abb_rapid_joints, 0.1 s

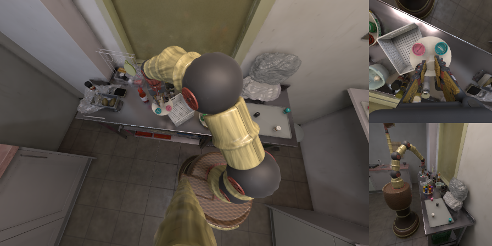R joints -52 16 28 86 0 49 19, 394 476 219, 0 1 -100, -55 83 0, 23. Torso joints 263. Base. Camera 30 213 927, 35 10 -93, 27 -96 0
MoveAbsJ [-52.5,16.3,28.5,85.8,0.2,48.8,18.6], vmax, fine, tool0;
g_MoveTo 23.2;
Set_torso [262.5];
Set_base [0.0,0.0,0.0];

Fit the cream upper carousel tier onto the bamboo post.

MoveAbsJ [-48.4,12.1,29.4,90.3,0.1,48.4,27.7], vmax, fine, tool0;
g_MoveTo 0.4;
Set_base [-0.1,0.1,0.0];
